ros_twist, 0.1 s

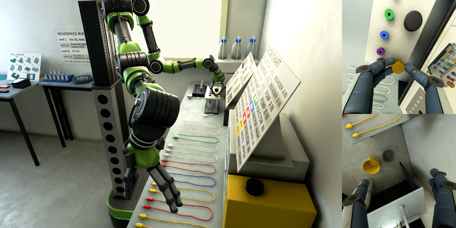R 341 -879 322, 17 -27 -95, 91 -33 26, 126, tips 0 -75 146, 12 74 147, -12 74 147. L 565 204 156, 0 0 -100, 99 15 0, 18, tips 0 18 144, 12 -16 146, -12 -17 146. Base. Camera 458 -1247 757, -13 87 -47, 99 13 -3

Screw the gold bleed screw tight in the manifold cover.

right_twist: {linear: {x: 0.000, y: 0.000, z: 0.000}, angular: {x: 0.00, y: 0.00, z: 0.00}}
right_gripper: {position: 0.126}
right_thumb: {thumb_x: 0.000, thumb_y: 0.000, thumb_z: 0.000}
right_index: {index_x: 0.000, index_y: 0.000, index_z: 0.000}
right_middle: {middle_x: 0.000, middle_y: 0.000, middle_z: 0.000}
left_twist: {linear: {x: 0.002, y: 0.001, z: 0.004}, angular: {x: 0.00, y: 0.00, z: 0.00}}
left_gripper: {position: 0.004}
left_thumb: {thumb_x: 0.000, thumb_y: 0.060, thumb_z: 0.030}
left_index: {index_x: 0.000, index_y: -0.036, index_z: 0.015}
left_middle: {middle_x: 0.000, middle_y: -0.041, middle_z: 0.015}
cmd_vel: {linear: {x: 0.000, y: 0.000}, angular: {z: 0.00}}
